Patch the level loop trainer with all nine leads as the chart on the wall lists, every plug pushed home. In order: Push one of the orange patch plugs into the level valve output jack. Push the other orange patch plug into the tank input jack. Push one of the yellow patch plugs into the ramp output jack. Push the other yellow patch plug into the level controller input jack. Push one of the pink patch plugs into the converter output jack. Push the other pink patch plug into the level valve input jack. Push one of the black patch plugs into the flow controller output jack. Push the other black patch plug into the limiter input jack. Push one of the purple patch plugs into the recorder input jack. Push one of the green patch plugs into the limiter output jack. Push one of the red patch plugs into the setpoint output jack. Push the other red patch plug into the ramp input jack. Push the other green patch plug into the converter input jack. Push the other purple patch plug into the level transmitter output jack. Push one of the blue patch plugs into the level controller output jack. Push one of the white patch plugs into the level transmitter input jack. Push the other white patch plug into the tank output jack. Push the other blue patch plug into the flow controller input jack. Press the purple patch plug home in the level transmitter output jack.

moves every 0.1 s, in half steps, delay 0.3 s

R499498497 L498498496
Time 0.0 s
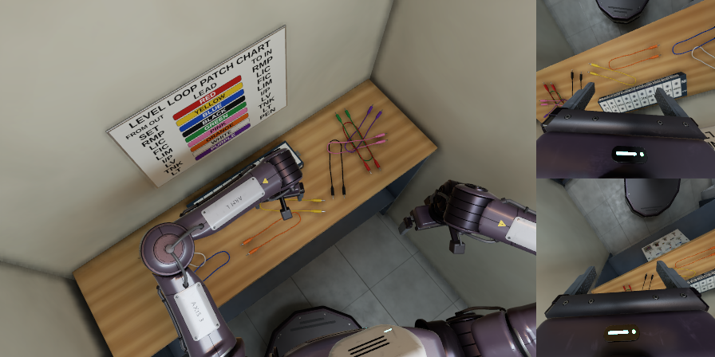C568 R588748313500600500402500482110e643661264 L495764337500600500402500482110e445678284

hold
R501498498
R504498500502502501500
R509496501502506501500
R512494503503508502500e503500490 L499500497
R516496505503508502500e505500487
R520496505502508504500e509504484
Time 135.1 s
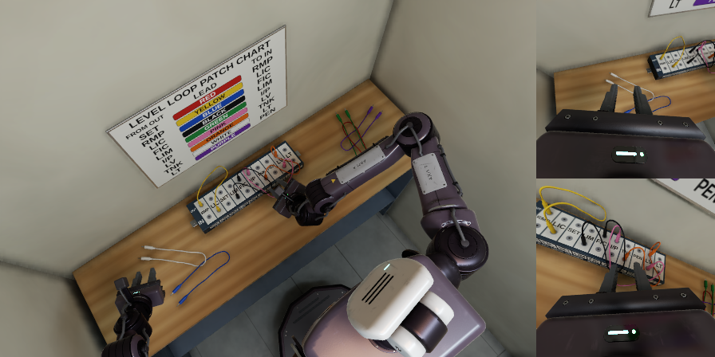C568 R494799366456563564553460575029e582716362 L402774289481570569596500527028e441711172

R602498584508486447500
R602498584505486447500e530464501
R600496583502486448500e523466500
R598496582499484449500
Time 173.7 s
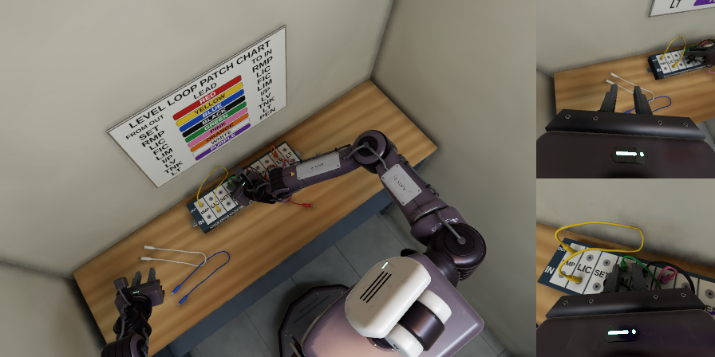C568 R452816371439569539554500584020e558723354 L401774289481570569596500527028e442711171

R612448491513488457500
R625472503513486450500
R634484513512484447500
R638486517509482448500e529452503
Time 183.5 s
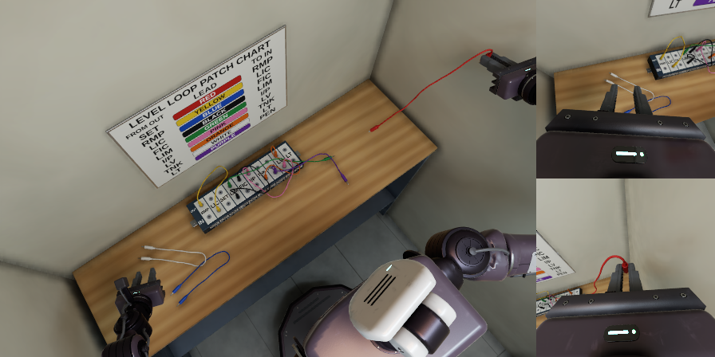C568 R617689398468543585594501535010e663709289 L402774289481570569596500527028e441711172

hold
hold
hold
R501498498
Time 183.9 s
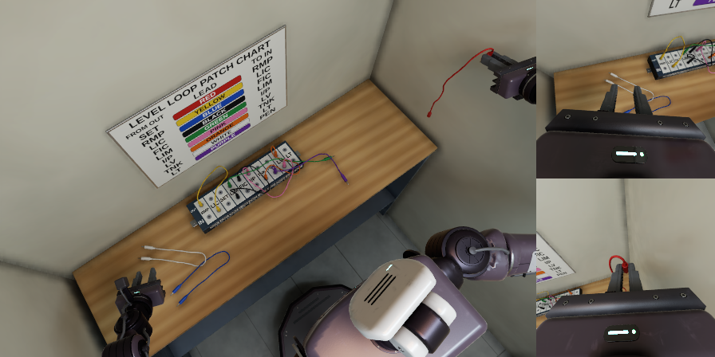C568 R617689398468542585594500535010e663709289 L402774289481570569596500527028e441711172

hold
hold
hold
hold
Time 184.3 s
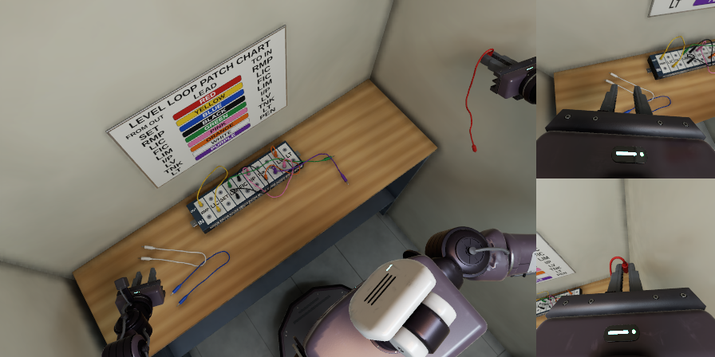C568 R617689398468542585594500535010e663709290 L402774289481570569596500527028e441711172

hold
hold
hold
hold
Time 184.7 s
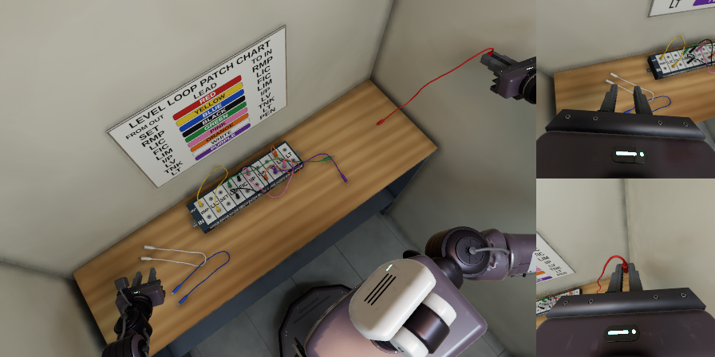C568 R617689398468542585594500535010e663708290 L402774289481570569596500527028e441711172

hold
hold
hold
hold
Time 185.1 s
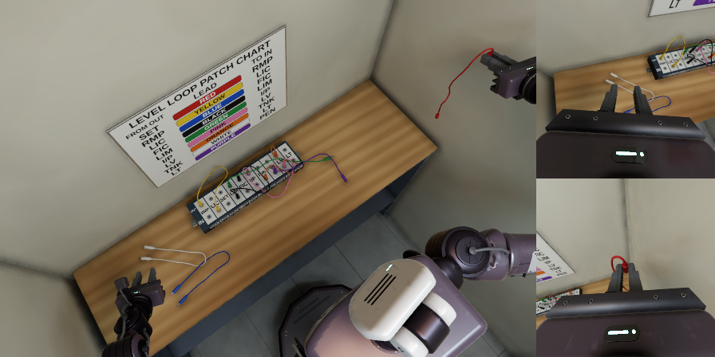C568 R617689398468542585594500535010e663708290 L402774289481570569596500527028e441711172

hold
hold
hold
hold
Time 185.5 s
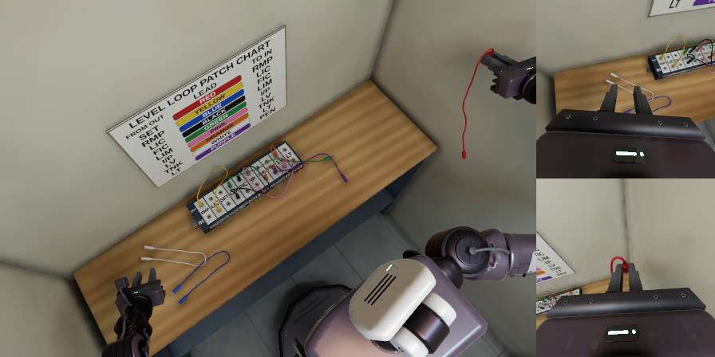C568 R617689398468542585594500535010e663708290 L402774289481570569596500527028e441711172

hold
hold
hold
hold
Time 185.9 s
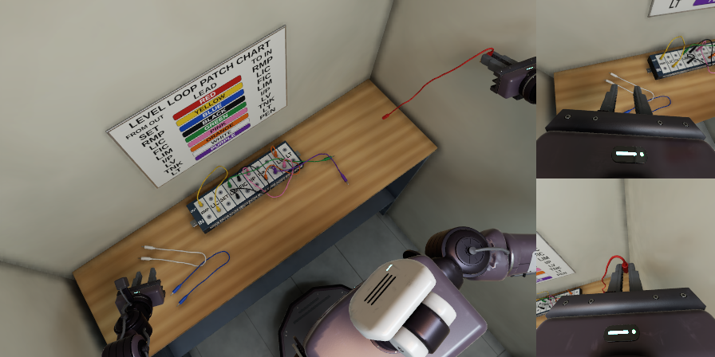C568 R617689398468542585594500535010e663708290 L402774289481570569596500527028e441711172

hold
hold
hold
hold
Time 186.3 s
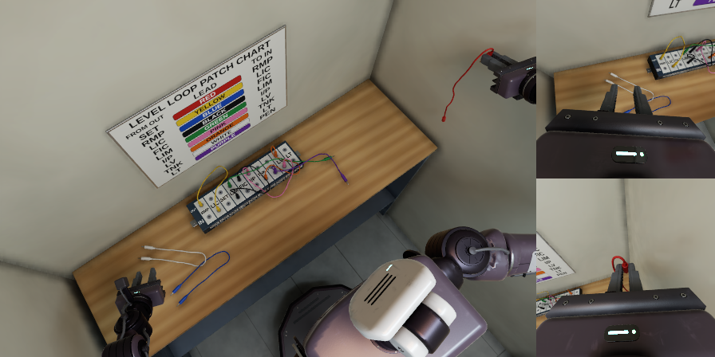C568 R617689398468542585594500535010e663708290 L402774289481570569596500527028e441711172

hold
hold
hold
hold
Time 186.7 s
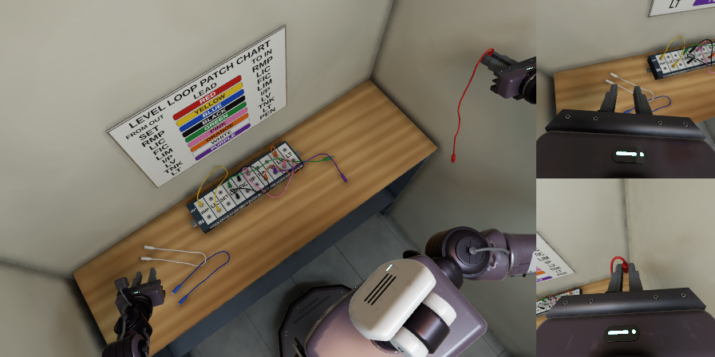C568 R617689398468542585594500535010e663708290 L402774289481570569596500527028e441711172

hold
hold
hold
hold
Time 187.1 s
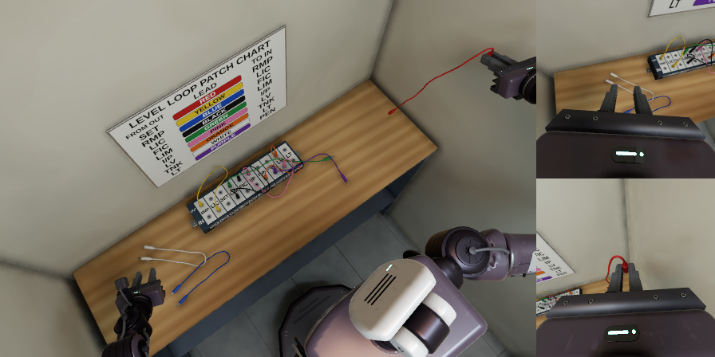C568 R617689398468542585594500535010e663708290 L402774289481570569596500527028e441711172

hold
hold
hold
hold
